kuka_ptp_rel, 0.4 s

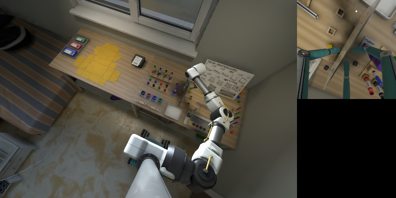R joints 66 18 -80 69 68 -84 -39, 667 -81 157, -1 0 -100, 0 100 0, 38, tips 0 -25 199, 22 12 199, -22 13 200. Torso joints 502. Base. Camera 29 19 1255, 33 15 -93, 42 -91 0

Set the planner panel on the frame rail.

PTP_REL {A1 -0.80, A2 -0.67, A3 -0.37, A4 -1.62, A5 -0.49, A6 1.24, A7 -0.65}
GRIP(37.6)
